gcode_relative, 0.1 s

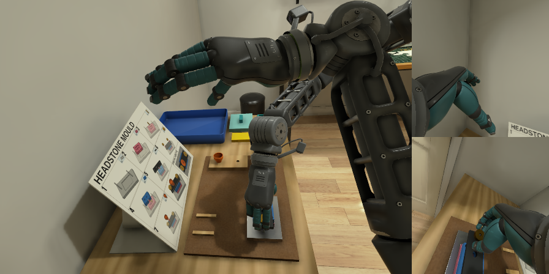R 444 -73 899, 0 -1 -100, 26 97 -1, 31, tips 15 24 125, 24 70 125, 6 70 125, -10 40 66. L 558 30 1296, 81 -15 -57, -52 -64 -57, 96, tips 15 12 123, 21 -106 124, 4 -106 125, -13 -107 122. Camera 465 371 1435, 18 -83 -53, -98 -14 -13

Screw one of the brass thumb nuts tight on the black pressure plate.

T1 G91 G1 X0.5 Y0.1 Z0.3 A0.0 B-0.1 C9.8 S30.5
